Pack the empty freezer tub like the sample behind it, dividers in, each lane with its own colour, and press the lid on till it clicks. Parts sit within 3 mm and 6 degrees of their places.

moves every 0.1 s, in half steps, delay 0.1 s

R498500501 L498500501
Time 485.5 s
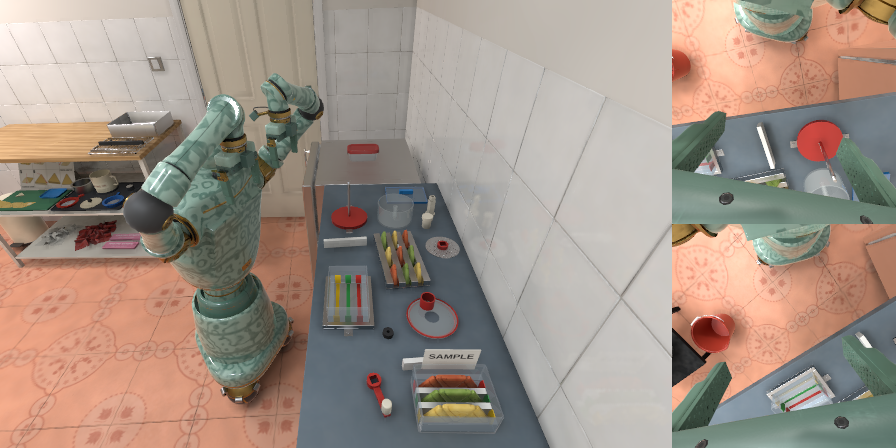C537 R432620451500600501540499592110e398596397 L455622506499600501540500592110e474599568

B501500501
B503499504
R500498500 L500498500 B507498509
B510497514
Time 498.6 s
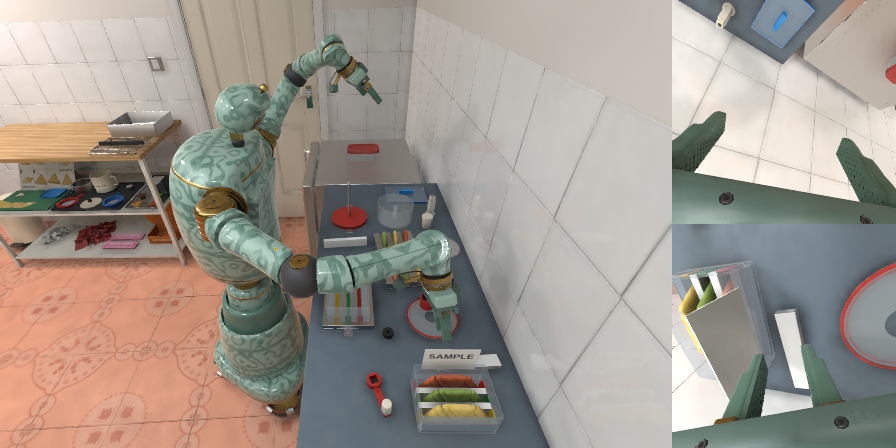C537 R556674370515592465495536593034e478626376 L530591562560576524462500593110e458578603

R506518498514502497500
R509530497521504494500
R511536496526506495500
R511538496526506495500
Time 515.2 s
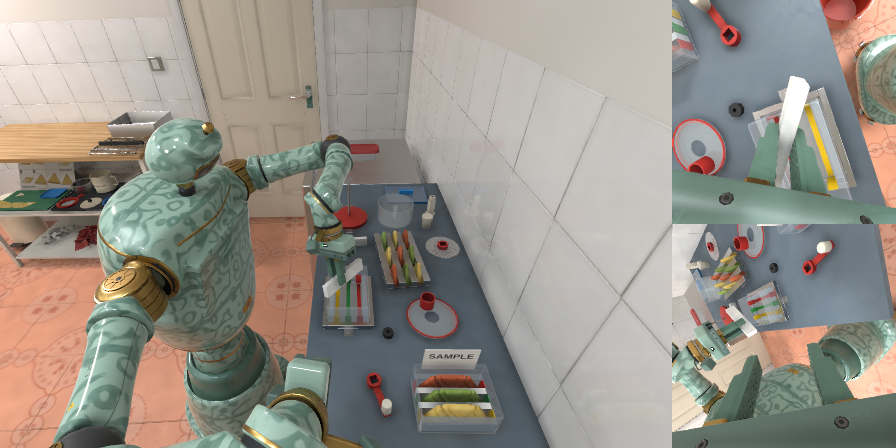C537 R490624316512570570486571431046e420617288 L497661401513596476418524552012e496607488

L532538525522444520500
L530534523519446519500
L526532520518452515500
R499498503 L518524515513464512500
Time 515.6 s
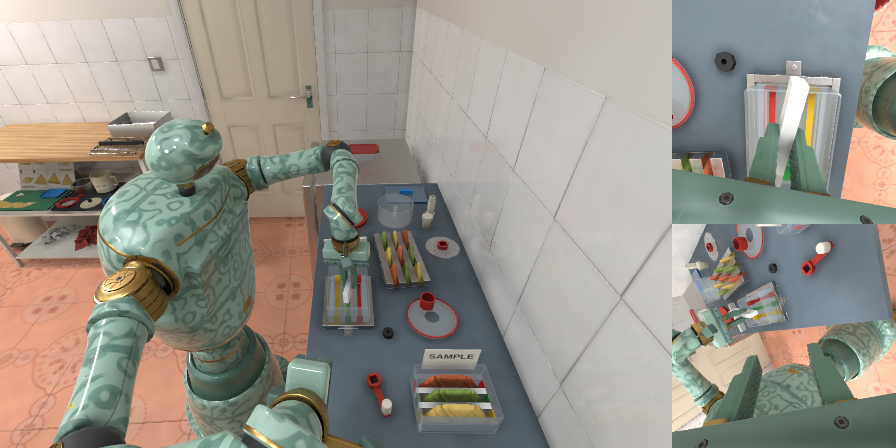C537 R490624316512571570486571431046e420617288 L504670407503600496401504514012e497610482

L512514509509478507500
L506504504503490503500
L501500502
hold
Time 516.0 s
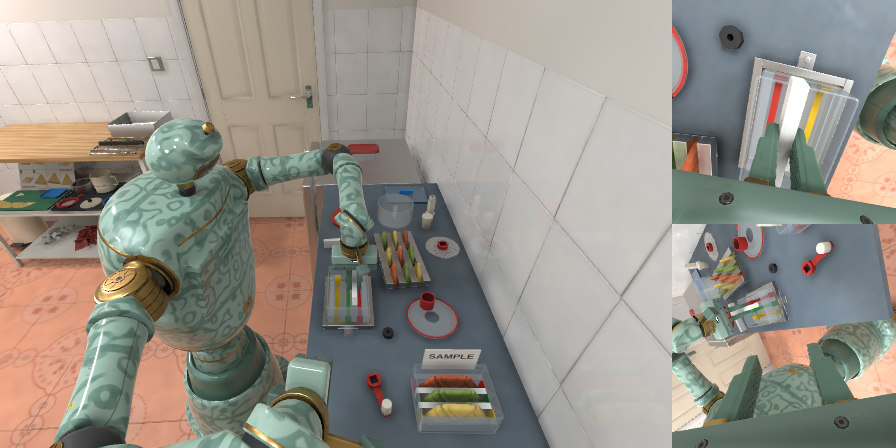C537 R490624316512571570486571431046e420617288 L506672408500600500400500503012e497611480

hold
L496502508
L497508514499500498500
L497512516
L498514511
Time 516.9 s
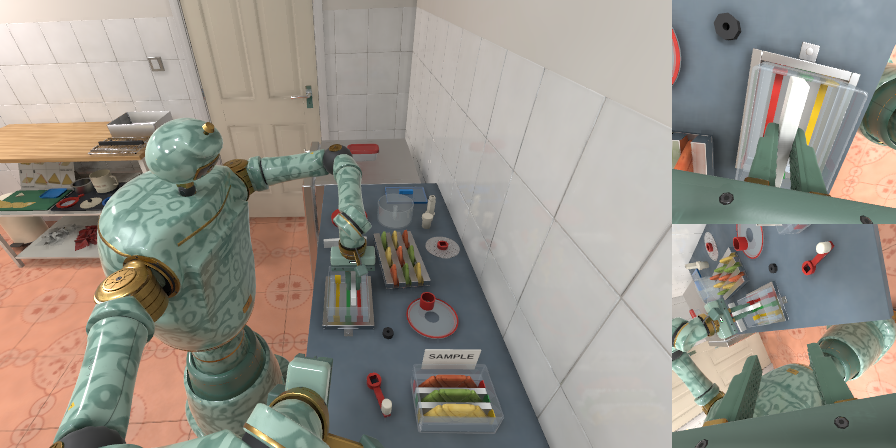C537 R490624316512571570486571431046e420617288 L506676411500600500400500503012e498613483

L498532501
L501544502
L501550502
L500546500
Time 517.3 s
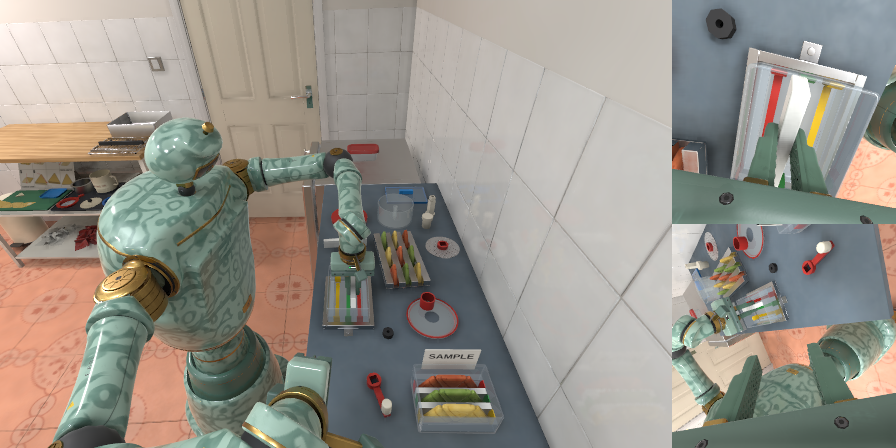C537 R489623316512571570486571431046e420617288 L505681411500600499400500503013e498617483

L498548501
L498562501
L500556500500500500505
L500544500500500500504
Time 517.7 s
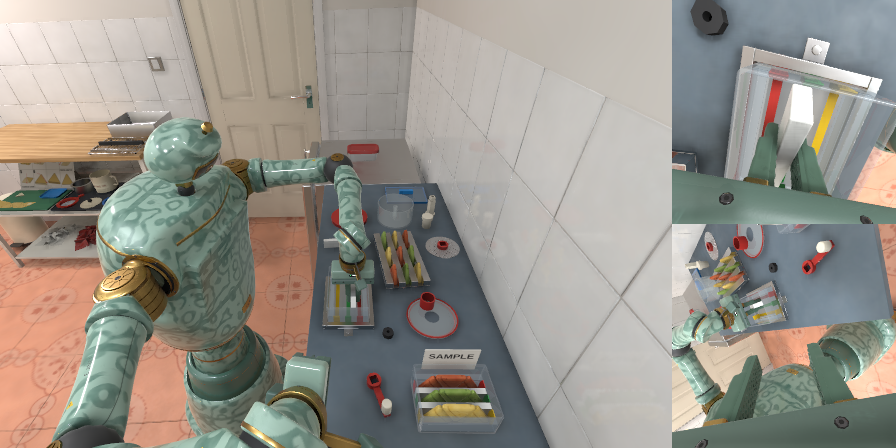C537 R489624316512571570486571431046e420617288 L505690411500600500400500503013e498622482

L501534502
L501522502
hold
hold
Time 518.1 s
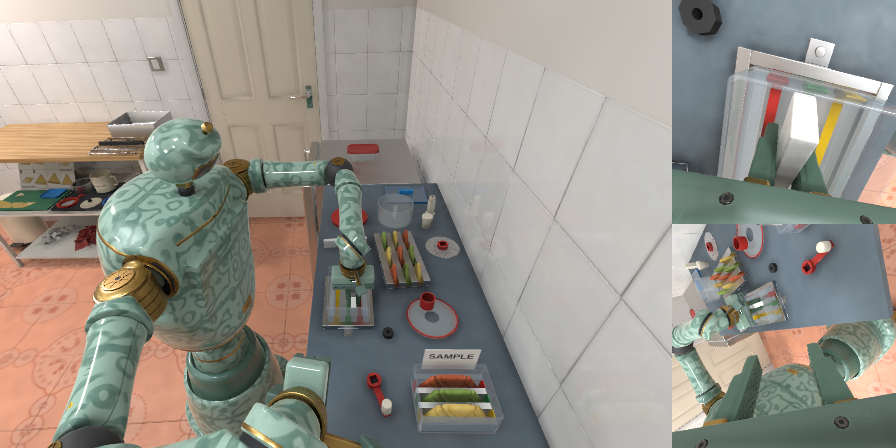C537 R489623316512571570486571431046e420617288 L505692410501600499400501503013e498623482

hold
hold
L498510501
L498502501500500500513
L498500501
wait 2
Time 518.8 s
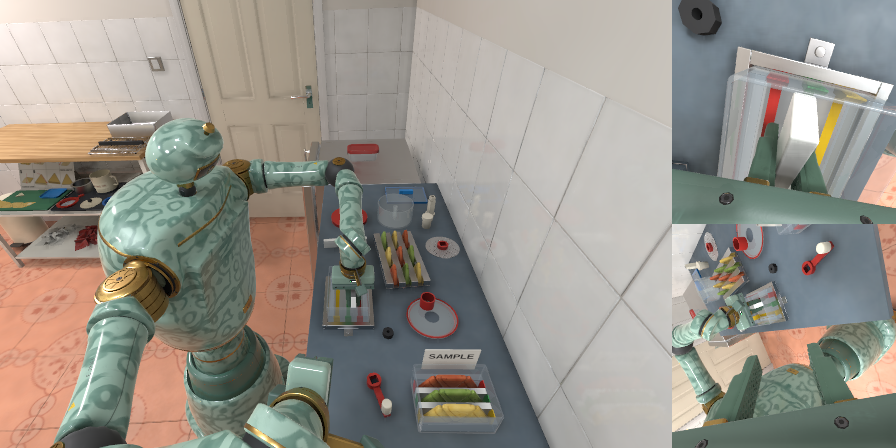C537 R490624316512571570486571431046e420617288 L505692410501600499400501503013e498623482

hold
hold
L500496500497500499500
L498490501489500500500
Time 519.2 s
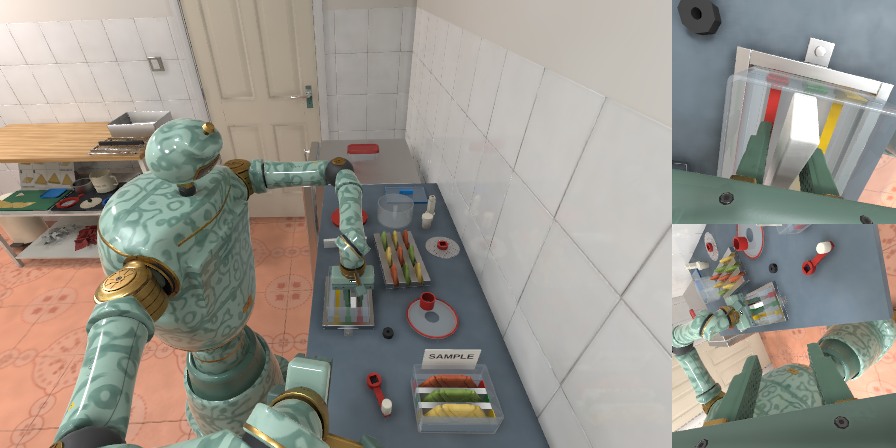C537 R490624316512571570486571431046e420617288 L505692410501600499400501503026e498623483

L499484503479500501500
L499480503471500502500
L499476503467500501500
L499474503464500500500
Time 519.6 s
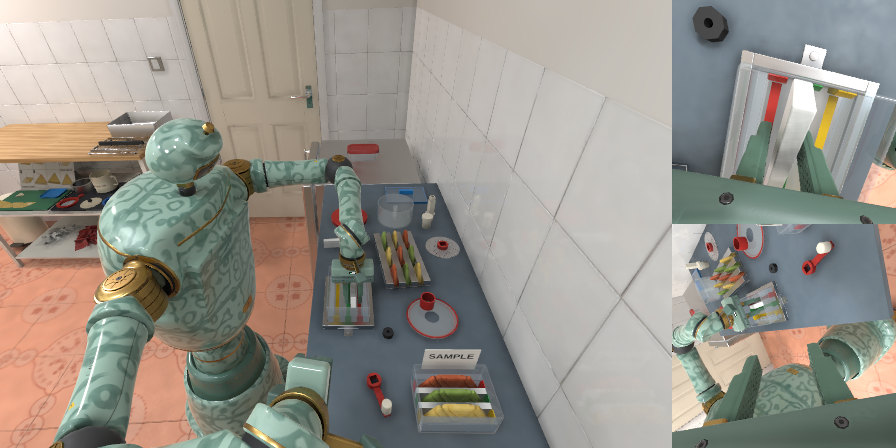C537 R490624316512571570486571431046e420617288 L505688411500598480400501503026e497626494

L501474502464500500500
L499478503470500500500
L499484503479500501500
L500490500487500500500
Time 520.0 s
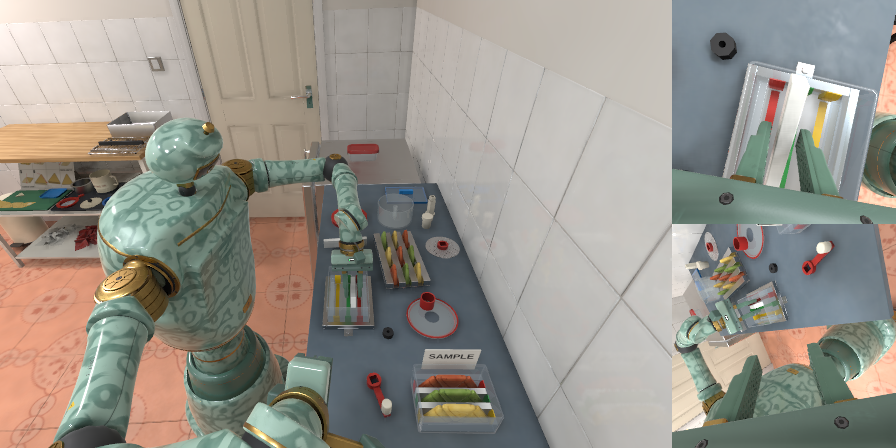C537 R490623316512571570486571431046e420617288 L505684411500592461400501503026e494630504

hold
hold
L498500501
L498500501501500502483
hold
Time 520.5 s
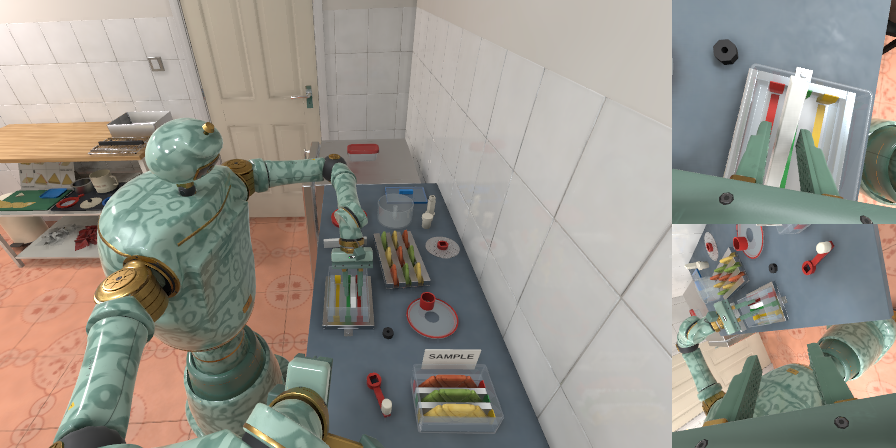C537 R490624316512571570486571431046e420617288 L505683411500591458400501503026e493631506

L500500500500500500500
hold
L498498501
L497490499504500499500
L499480498508500499500
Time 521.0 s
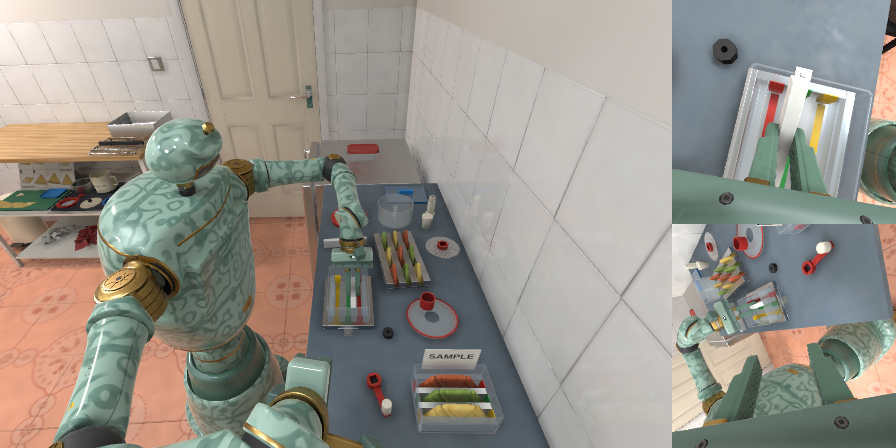C537 R490624316512571570486571431046e420617288 L505683411500591458400501503013e493631506

L499476496517500500500
L498480494523500500500
L499480492530500500500
L500480494532500501500
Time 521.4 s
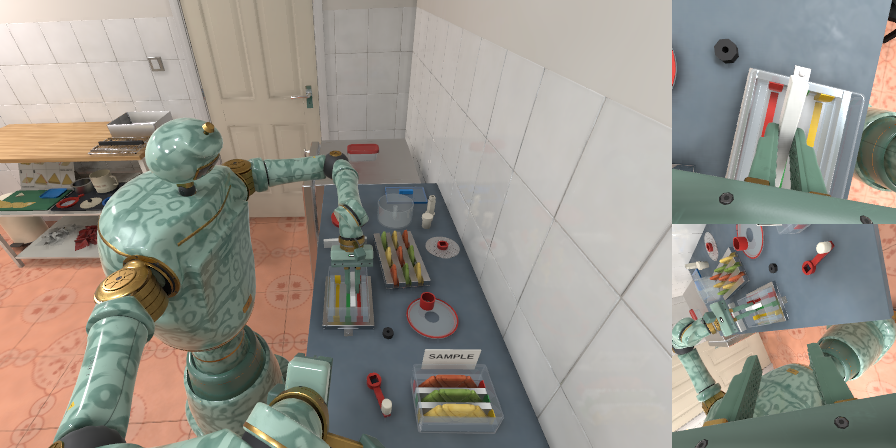C537 R490624316512571570486571431046e420617288 L505679410500595468400501503013e496625500

L500478494534500501500
L498478494533500499500
L498480494527500499500
L499486496519500500500
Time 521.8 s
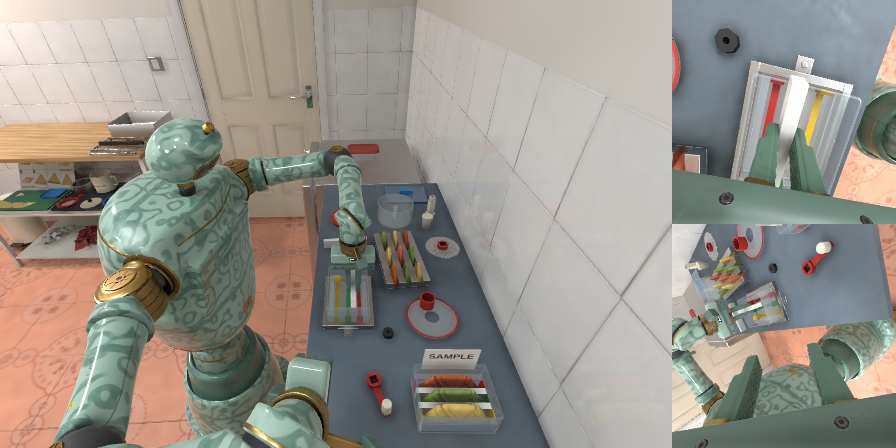C537 R490624316512571570486571431046e420617288 L505674409500600494400500503013e497613483

L499492498
hold
hold
L499498509502502499500
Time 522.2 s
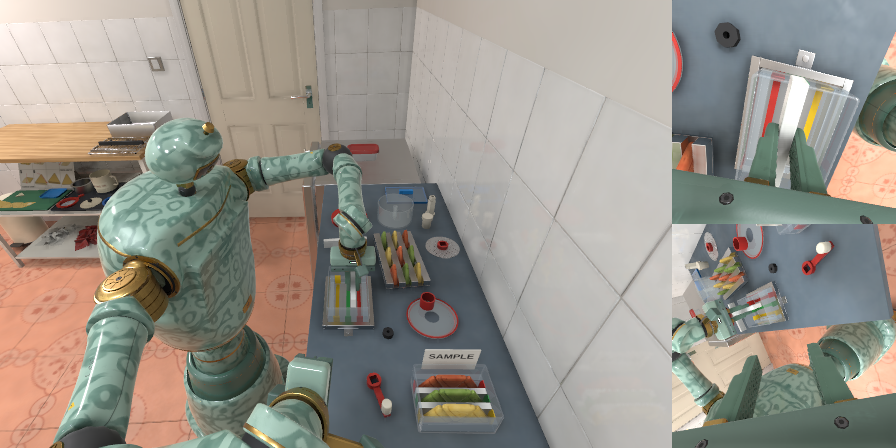C537 R490624316512571570486571431046e420617288 L505673408500600500400500503013e497611481

L499498515
L502500516504500499500
L501502515
L501506508
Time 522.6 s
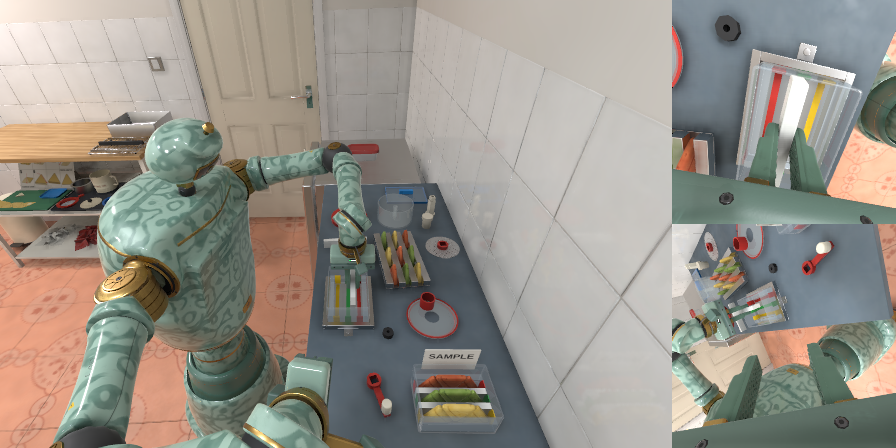C537 R490624316512571570486571431046e420617288 L505673410500600501400500503013e497610482

L499510503
L498516501
L498522501
L500532500
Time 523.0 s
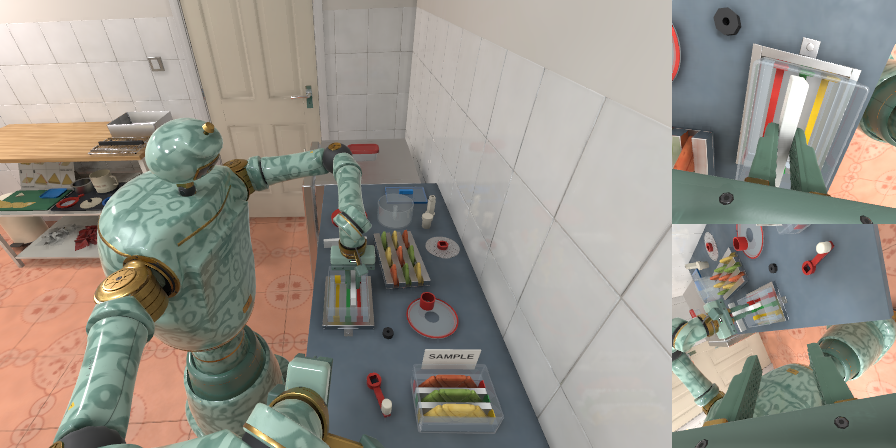C537 R490624316512571570486571431046e420617288 L505675411500600502400500503013e497612483

L500540500
L500544500
L498542501500500500500
L498540501
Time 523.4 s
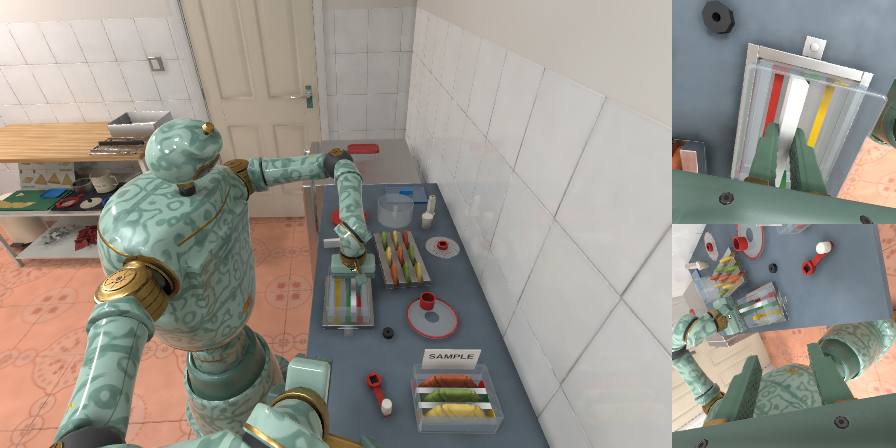C537 R490624316512571570486571431046e420617288 L506683411500600502400500503013e498616482

L498540501
L500534500
L500526500
L501514502
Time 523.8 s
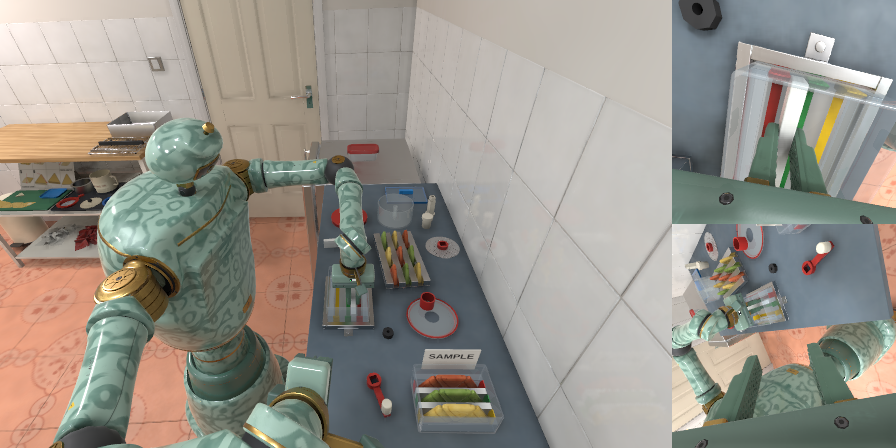C537 R490624316512571570486571431046e420617288 L505692411500600502400500503013e498622481

hold
hold
hold
L498502501500500500510
hold
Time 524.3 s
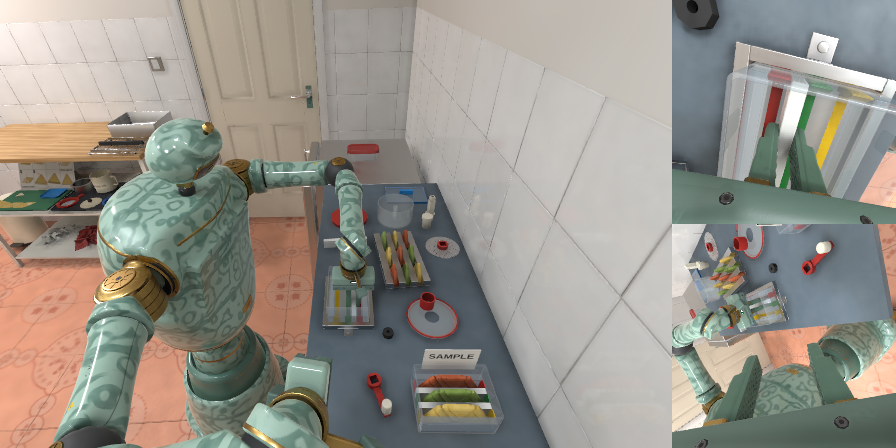C537 R490624316512571570486571431046e420617288 L506693411500600502400500503013e498622482

hold
hold
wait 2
L500476500
L501448502
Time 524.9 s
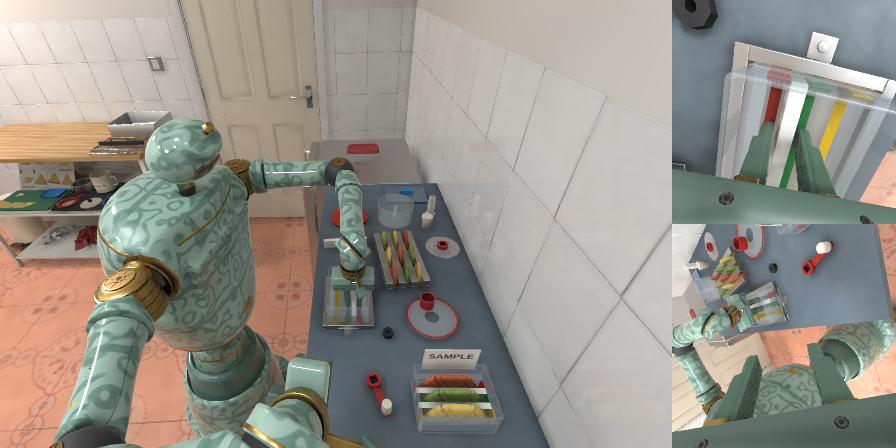C537 R490624316512571570486571431046e420617288 L505694411500600502400500503023e498622482

L499412504
L497394510500496500509
L499406532501480502500e492452531
L504438558501462502500e491478558
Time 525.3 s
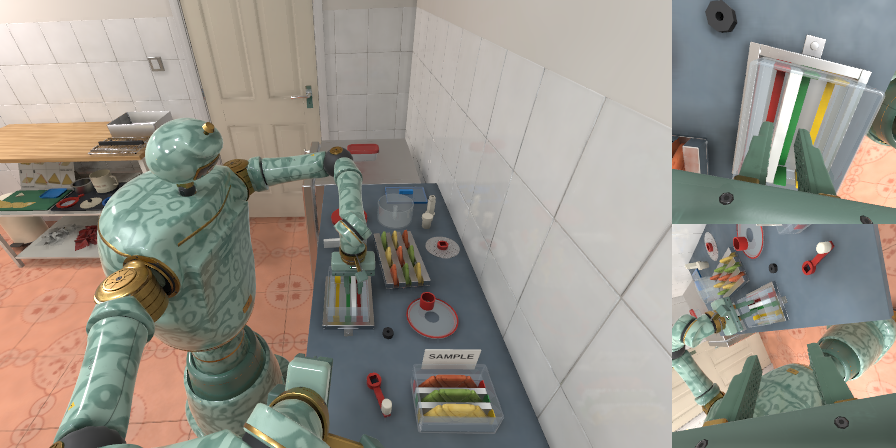C537 R490624316512571570486571431046e420617288 L506678412500600502400500502024e497613484

L507472580500446500500
L508496593500438500500
L505506598500434500500
L506508600500434500500
